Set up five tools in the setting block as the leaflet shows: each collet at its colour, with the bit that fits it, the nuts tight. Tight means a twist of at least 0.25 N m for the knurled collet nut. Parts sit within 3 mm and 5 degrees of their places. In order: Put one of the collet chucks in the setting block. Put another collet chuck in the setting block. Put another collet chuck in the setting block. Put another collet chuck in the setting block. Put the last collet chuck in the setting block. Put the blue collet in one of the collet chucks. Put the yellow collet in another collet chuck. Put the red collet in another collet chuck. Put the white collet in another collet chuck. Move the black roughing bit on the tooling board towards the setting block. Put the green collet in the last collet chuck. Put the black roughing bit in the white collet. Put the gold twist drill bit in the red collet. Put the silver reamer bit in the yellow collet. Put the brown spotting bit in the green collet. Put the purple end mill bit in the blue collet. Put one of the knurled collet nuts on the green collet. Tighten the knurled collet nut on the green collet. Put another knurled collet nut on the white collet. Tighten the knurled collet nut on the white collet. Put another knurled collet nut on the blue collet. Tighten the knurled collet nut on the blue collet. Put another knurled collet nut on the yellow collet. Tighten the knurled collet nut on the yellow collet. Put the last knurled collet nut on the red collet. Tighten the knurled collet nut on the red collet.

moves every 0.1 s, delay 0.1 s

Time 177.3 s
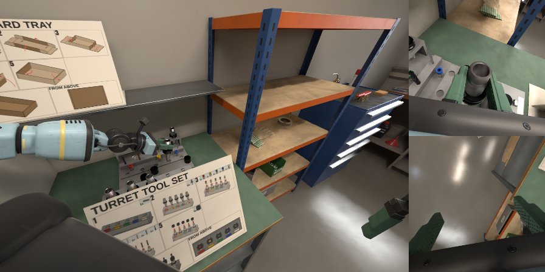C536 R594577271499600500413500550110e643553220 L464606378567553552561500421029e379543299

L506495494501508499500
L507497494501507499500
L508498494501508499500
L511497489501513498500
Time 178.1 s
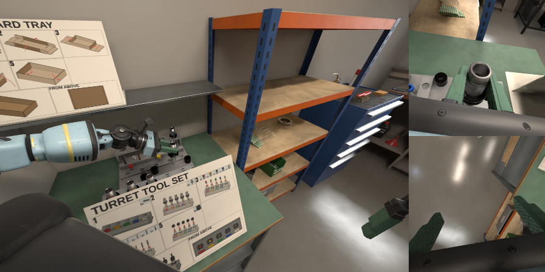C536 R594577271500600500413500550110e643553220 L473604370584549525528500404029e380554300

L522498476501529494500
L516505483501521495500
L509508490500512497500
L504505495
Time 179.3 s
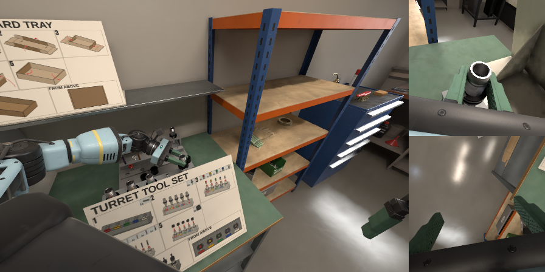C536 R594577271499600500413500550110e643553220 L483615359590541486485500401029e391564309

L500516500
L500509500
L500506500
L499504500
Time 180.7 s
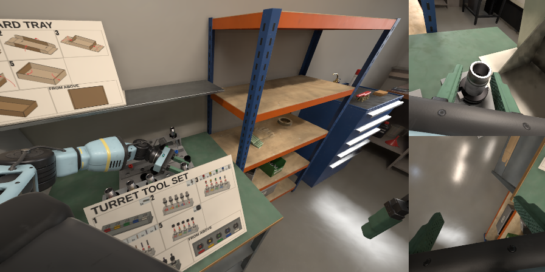C536 R594578271499600500413500550110e643553220 L483625359590541486485500401044e393569310

L474491507500499500500
L478492510500498499504
L482493521500492499500
L486493534500485499500e498496500
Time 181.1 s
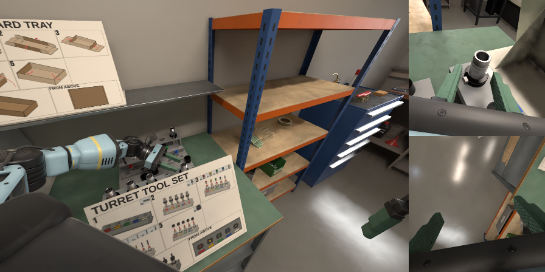C536 R594577271500600500413500550110e643553220 L473622363591540488487500401048e390568308

L486490547500476497500e496496498
L485488557500467496500
L483487562501461496500
L483487564502459496500
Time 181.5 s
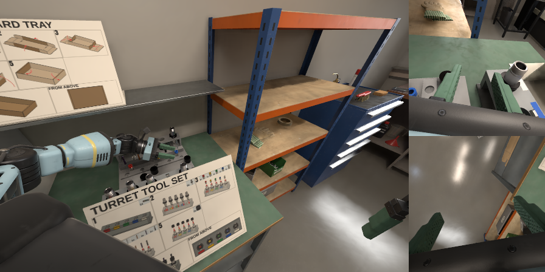C536 R594577271499600500413500550110e643553220 L467618382591537520521500402048e388566306

L482488565502459497500
L482488564502460497500
L482489559503462497500
L484492552503465498500
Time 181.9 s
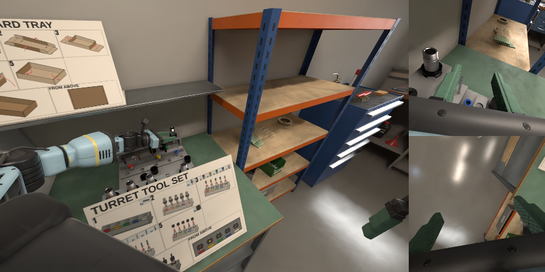C536 R594577271500600500413500550110e643553220 L459612410565531569573500431048e390569307

L489499541502474499500
L495505530501483499500
L498505516
L500501505501497500500
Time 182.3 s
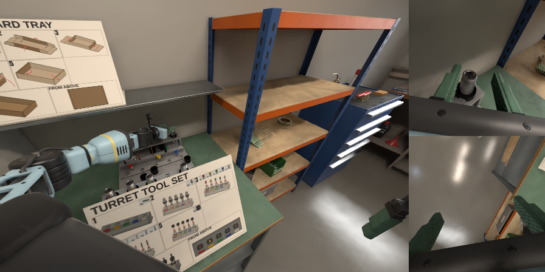C536 R594577271500600500413500550110e643553220 L453612428534528590593500464048e400574313

hold
hold
L504502511
L507506521
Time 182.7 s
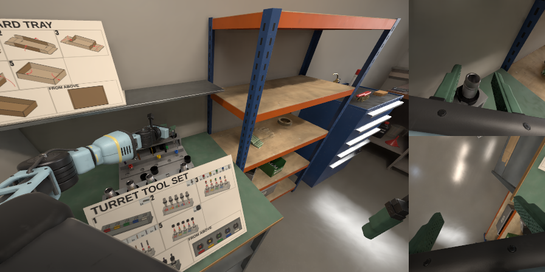C536 R594577271500600500413500550110e643553220 L453612429532527591594500467048e402576313

L506510518
L502514509
L500520503
L500521501
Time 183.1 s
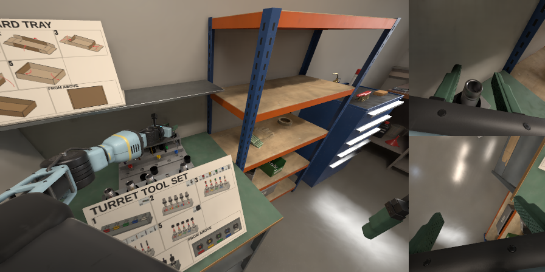C536 R594577271499600500413500550110e643553220 L455616436532527591594500466048e411579317

L500516500
L500507500500500500460
L500502499500500500460
L500501499500500500462
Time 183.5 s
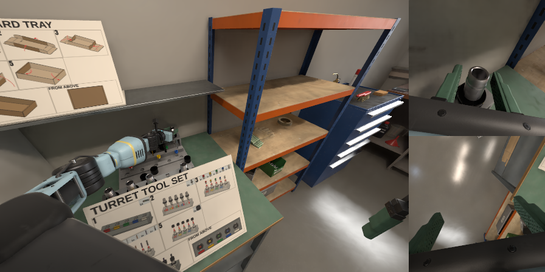C536 R594577271500600500413500550110e643553220 L455623436532528591594500466031e415584316

hold
L500498500
L500488500
L500476500
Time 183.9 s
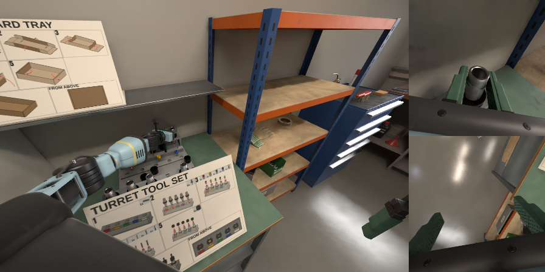C536 R594577271499600500413500550110e643553220 L455623436532528591594500466029e415584316

L500466499
L500466498
L500471499
L500477499
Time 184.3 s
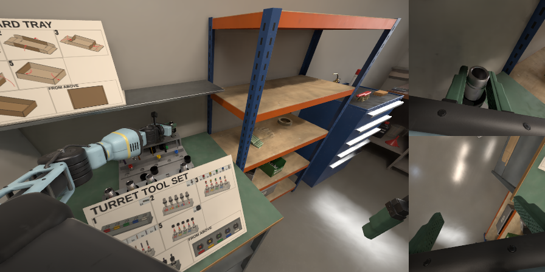C536 R594577271500600500413500550110e643553220 L455611436532528591594500467029e409574318

L500482493502502499500
L500485486505505498500
L499490475507510497500
L500492464508516496500
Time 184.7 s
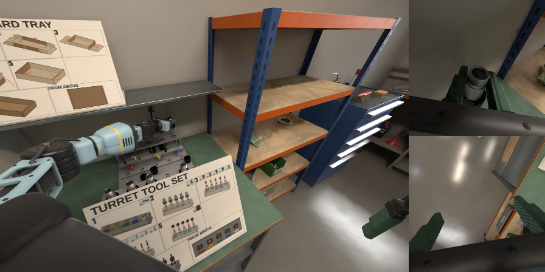C536 R594577271499600500413500550110e643553219 L455603433536525590593500463029e403570316

L501492453507525497500
L504492444506534497500e470507473
L508492440505538497500
L512493440505540496500
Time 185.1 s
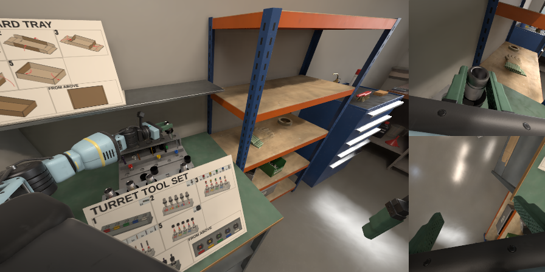C536 R594577271499600500413500550110e643553219 L456601413567515573574500433029e390577304

L514494440504541495500
L514496438503541494500
L513495439501541495500
L510494440501542496500
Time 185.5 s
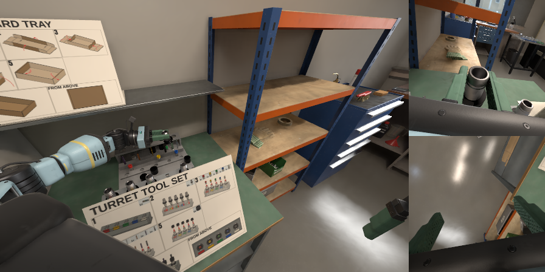C536 R594577271500600500413500550110e643553219 L462599387597507523523500403029e388577302

L509496442501542497500
L508499445500541498500
L507502454500536500500e528500519
L505505463501530501500e525499516
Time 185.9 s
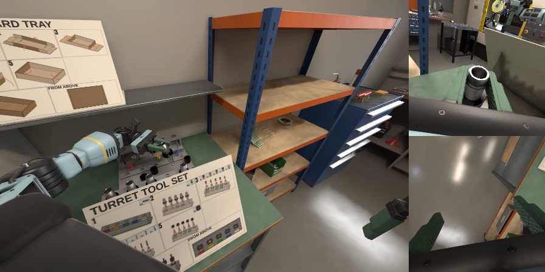C536 R594577271500600500413500550110e643553219 L466598359590503456456500410029e400578311

L503505473504524504500e520497513
L501504481507520507500e516493511
L499501491509515509500e511489510
L498501497510510509500
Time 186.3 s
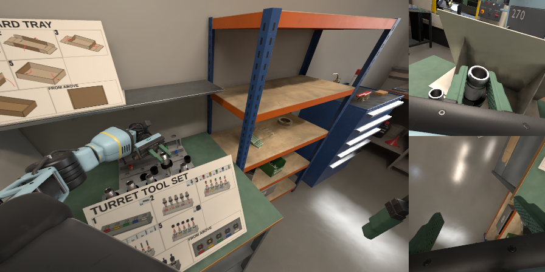C536 R594577271500600500413500550110e643553220 L467600349569515429428500430029e407575316

L498504500507506507500
L499505501504503504500
L500504501502501501500
hold
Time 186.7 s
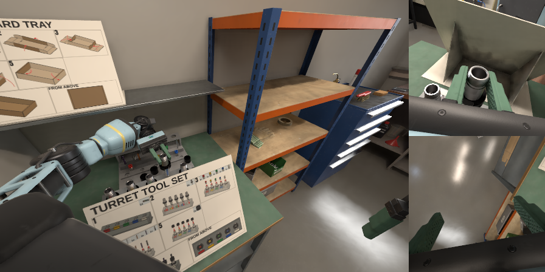C536 R594577271500600500413500550110e643553220 L466602349561527426423500436029e408574317

hold
L500513500
L500527500
L500534499
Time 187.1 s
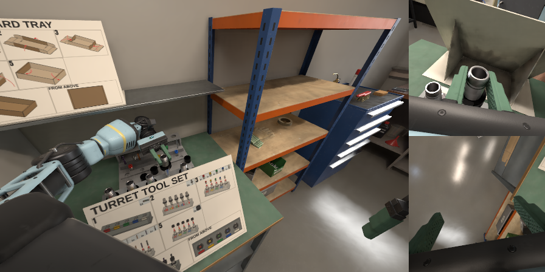C536 R594577271500600500413500550110e643553220 L466605349561528426423500436029e409574318

L500534500
L500527500
L501517500
L501509500
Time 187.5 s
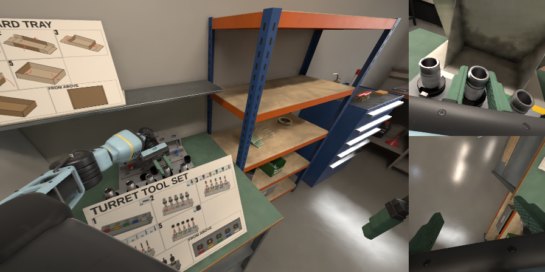C536 R594577271500600500413500550110e643553219 L466619349561527426423500436029e415580318

L500507500
hold
L499501501
hold
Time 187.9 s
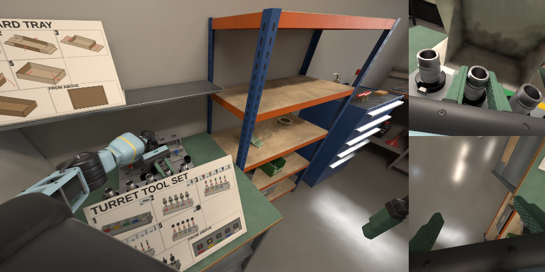C536 R594577271500600500413500550110e643553220 L466622349561527426423500437029e417582318

hold
hold
Le498493502
hold
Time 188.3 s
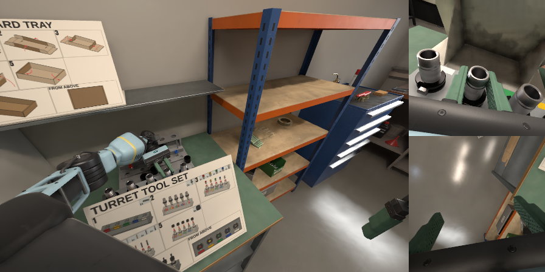C536 R594577271499600500413500550110e643553220 L466622349561527426423500437029e417582318

Le499491503
Le499489504
Le499490504
Le500492503
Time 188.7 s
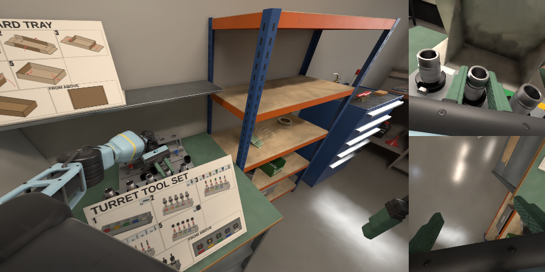C536 R594577271499600500413500550110e643553220 L466622349561527426423500436029e417577320

Le501492503
hold
hold
hold
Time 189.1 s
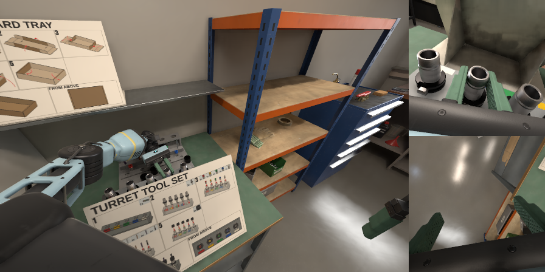C536 R594577271499600500413500550110e643553220 L466622349561527426423500436029e417575321

hold
L500501500500500500515
hold
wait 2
L500497500
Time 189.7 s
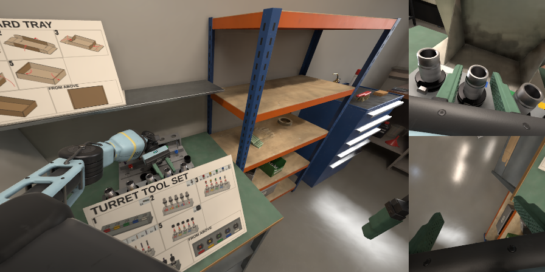C536 R594577271500600500413500550110e643553220 L466622349561527426423500436044e417575321

L500487500
L500476501500499500500
L501474502500494500500
L502478503500491500500
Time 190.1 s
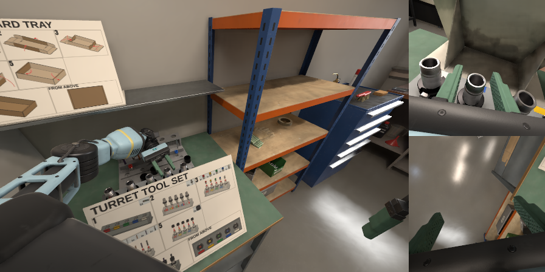C536 R594577271499600500413500550110e643553220 L466617349562527426423500436044e414572321

L501487503500493500500
L501496502e495505496
Le499512496
Le500512496
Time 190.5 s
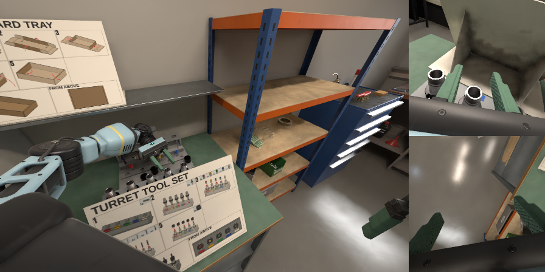C536 R594577271499600500413500550110e643553220 L467611350568527432429500429044e407571318

Le500512496
Le501511496
Le502511497
Le502511497
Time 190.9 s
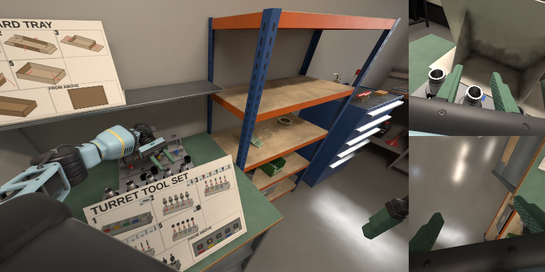C536 R594577271499600500413500550110e643553220 L467611350568527432429500429044e407575316

Le503512497
L499500500e503512496
L499499500500500500487e503511496
L503499506500490500500e489509490
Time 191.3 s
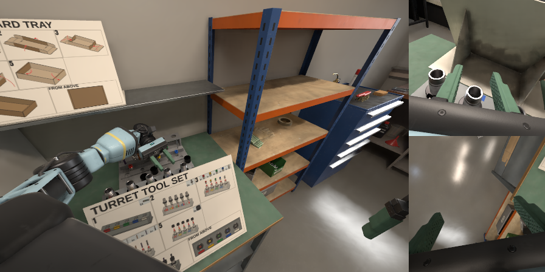C536 R594577271500600500413500550110e643553220 L467611350568527432430500429044e408580315

L508497517501473501500e467505479
L508498525502462504500e456502470
L506499529503459506500
L504504531502460509500
